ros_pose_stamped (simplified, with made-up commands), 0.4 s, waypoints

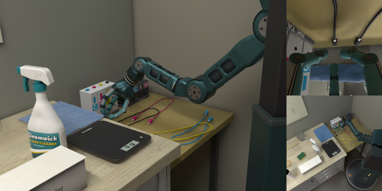R 394 513 57, -42 61 -67, -90 -21 37, 28, tips 0 -22 153, 19 11 152, -19 11 152. Base. Camera -862 482 607, 93 -9 -36, -11 -99 -3
pose: {position: {x: 0.3944, y: 0.5129, z: 0.0571}, orientation: {x: -0.669, y: 0.623, z: 0.395, w: 0.089}}
gripper: {position: 0.0279}
thumb: {thumb_x: 0.0000, thumb_y: -0.0223, thumb_z: 0.1526}
index: {index_x: 0.0192, index_y: 0.0111, index_z: 0.1521}
middle: {middle_x: -0.0193, middle_y: 0.0111, middle_z: 0.1525}
base: {forward: 0.0000, left: 0.0000, turn_left: 0.000}

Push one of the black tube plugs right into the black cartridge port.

pose: {position: {x: 0.3794, y: 0.5324, z: 0.0378}, orientation: {x: -0.672, y: 0.621, z: 0.395, w: 0.088}}
gripper: {position: 0.0278}
thumb: {thumb_x: 0.0000, thumb_y: -0.0213, thumb_z: 0.1526}
index: {index_x: 0.0193, index_y: 0.0110, index_z: 0.1521}
middle: {middle_x: -0.0191, middle_y: 0.0114, middle_z: 0.1520}
